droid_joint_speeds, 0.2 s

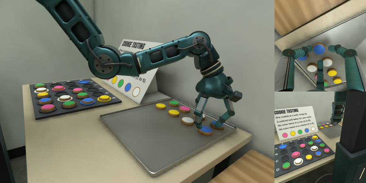R joints 29 30 82 -14 -74 -159, 523 -274 46, 0 0 -100, -64 77 0, 53, tips 0 -34 152, 30 17 152, -30 17 152. Torso joints 710. Base. Camera 91 -558 296, 48 81 -33, 87 -49 5

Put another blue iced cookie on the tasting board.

[0.00, 0.04, -0.08, 0.00, 0.04, -0.04, 0.64, 0.000, 0.000, 0.000, 0.000, 0.000, 0.000, 0.000, 0.000, 0.000, 0.000, 0.000, 0.000, 0.00]
